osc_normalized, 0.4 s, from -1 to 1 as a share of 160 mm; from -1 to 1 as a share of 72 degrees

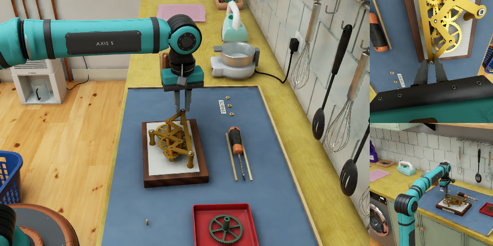R 681 135 106, 0 0 -100, -98 -18 0, 17. Camera 654 -714 694, 3 79 -61, 100 -4 1

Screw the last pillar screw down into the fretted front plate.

[0.000, 0.002, -0.003, 0.003, -0.001, 0.663, 0.68]
